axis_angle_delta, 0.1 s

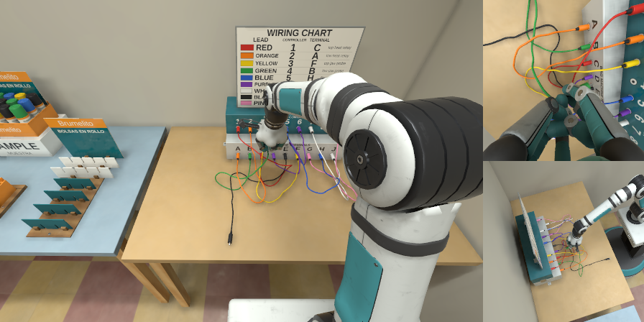R 616 94 1017, 23 2 -97, 39 -92 7, 17, tips 0 25 105, 12 -6 149, 6 11 149, 4 -10 124, 23 9 79. Base. Head 0 45. Camera 23 187 1557, 71 0 -71, 0 -100 0

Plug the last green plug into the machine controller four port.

position: 1.6 -1.5 -0.8; rotation: -0.03 -0.18 -0.98 2.5; gripper: 2.1; thumb: 0.0 0.3 -0.6; index: -0.5 0.9 -0.4; middle: 0.2 -0.9 -0.3; ring: 0.8 -0.6 -1.2; little: -0.2 -0.3 1.3
